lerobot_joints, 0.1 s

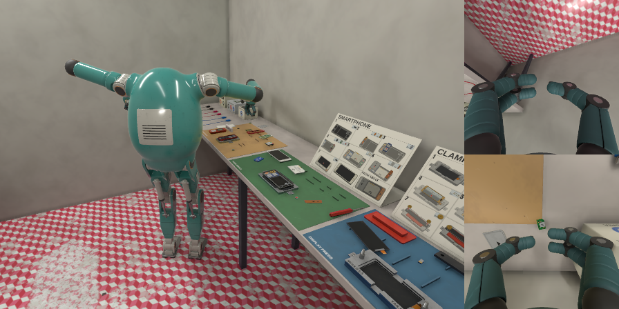R joints 52 63 -31 73 71 -94 -21, 517 -447 57, 0 1 -100, 83 55 0, 17, tips 0 -18 130, 12 17 131, -12 17 130. L joints 38 109 -46 130 -100 45 141, 388 384 115, 37 -9 -92, -5 99 -12, 14, tips 0 16 129, 12 -15 131, -12 -15 131. Torso joints 472. Base. Camera -1415 -515 626, 90 10 -42, 10 -99 -2
{"right_j1.pos": 52.3, "right_j2.pos": 63.2, "right_j3.pos": -30.7, "right_j4.pos": 73.4, "right_j5.pos": 71.0, "right_j6.pos": -94.1, "right_j7.pos": -20.6, "right_grip.pos": 14, "right_thumb_x.pos": 0.0, "right_thumb_y.pos": -17.9, "right_thumb_z.pos": 129.8, "right_index_x.pos": 11.5, "right_index_y.pos": 16.6, "right_index_z.pos": 130.9, "right_middle_x.pos": -11.5, "right_middle_y.pos": 16.6, "right_middle_z.pos": 130.5, "left_j1.pos": 38.4, "left_j2.pos": 108.8, "left_j3.pos": -45.5, "left_j4.pos": 129.7, "left_j5.pos": -100.4, "left_j6.pos": 44.5, "left_j7.pos": 140.6, "left_grip.pos": 11, "left_thumb_x.pos": 0.0, "left_thumb_y.pos": 16.4, "left_thumb_z.pos": 129.5, "left_index_x.pos": 11.5, "left_index_y.pos": -15.1, "left_index_z.pos": 130.7, "left_middle_x.pos": -11.5, "left_middle_y.pos": -15.1, "left_middle_z.pos": 130.8, "t1.pos": 471.6, "forward.pos": 0.0, "left.pos": 0.0, "turn_left.pos": 0.0}

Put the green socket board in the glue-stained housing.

{"right_j1.pos": 52.8, "right_j2.pos": 61.0, "right_j3.pos": -31.9, "right_j4.pos": 70.3, "right_j5.pos": 69.5, "right_j6.pos": -92.8, "right_j7.pos": -21.4, "right_grip.pos": 14, "right_thumb_x.pos": 0.0, "right_thumb_y.pos": -18.1, "right_thumb_z.pos": 129.9, "right_index_x.pos": 11.5, "right_index_y.pos": 16.2, "right_index_z.pos": 130.8, "right_middle_x.pos": -11.5, "right_middle_y.pos": 16.7, "right_middle_z.pos": 130.4, "left_j1.pos": 38.4, "left_j2.pos": 108.8, "left_j3.pos": -45.6, "left_j4.pos": 129.7, "left_j5.pos": -100.4, "left_j6.pos": 44.3, "left_j7.pos": 140.6, "left_grip.pos": 11, "left_thumb_x.pos": 0.0, "left_thumb_y.pos": 16.2, "left_thumb_z.pos": 129.4, "left_index_x.pos": 11.5, "left_index_y.pos": -14.5, "left_index_z.pos": 130.6, "left_middle_x.pos": -11.5, "left_middle_y.pos": -14.5, "left_middle_z.pos": 130.7, "t1.pos": 471.6, "forward.pos": -0.3, "left.pos": -0.1, "turn_left.pos": 0.0}
